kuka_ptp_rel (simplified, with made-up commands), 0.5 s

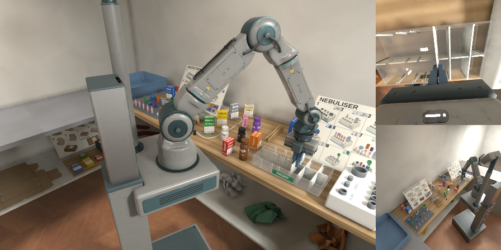R joints 15 39 -5 109 6 32 -43, 521 -157 874, 0 0 -100, 32 -95 0, 2. Torso joints 555. Base. Camera -185 -644 1450, 37 81 -46, 91 -42 -2

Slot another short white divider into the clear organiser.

PTP_REL {A1 0.35, A2 2.91, A3 0.49, A4 -0.29, A5 0.09, A6 -2.48, A7 -0.31}
GRIP(0.0)
